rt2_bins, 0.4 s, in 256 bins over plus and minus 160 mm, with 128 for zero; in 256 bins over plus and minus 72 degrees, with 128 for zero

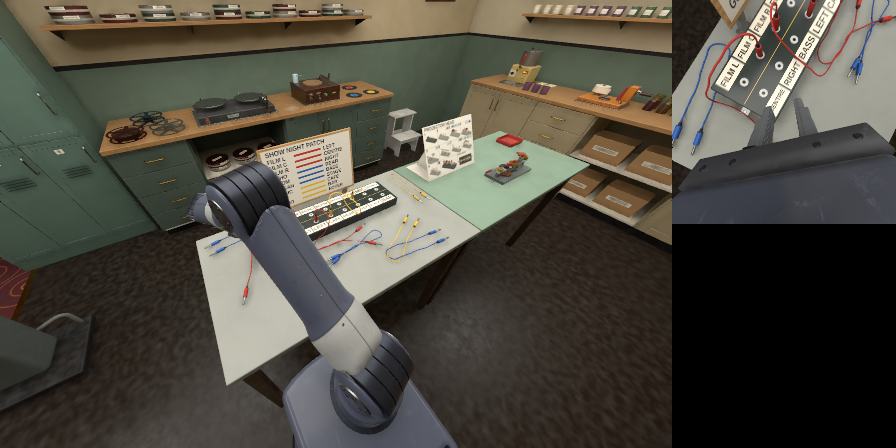R 620 66 176, 18 -50 -85, -70 -67 24, 31. Base. Head -31 45. Camera 11 112 762, 60 -37 -71, -52 -85 0

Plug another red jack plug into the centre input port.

0 107 169 103 167 173 135 184 128 128 128 128 128
